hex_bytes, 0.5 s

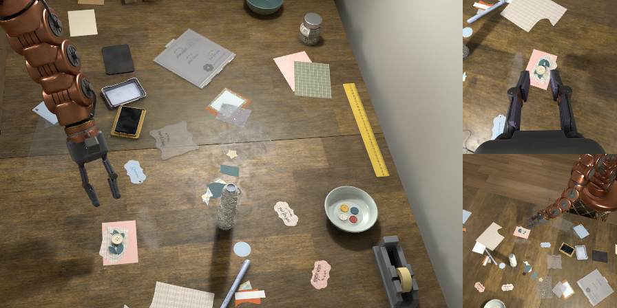R -163 1120 705, 35 69 -63, -88 1 -48, 33. Camera 1234, 7 80 59, 100 -9 0

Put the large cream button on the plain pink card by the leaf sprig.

80080578A800800800A8D
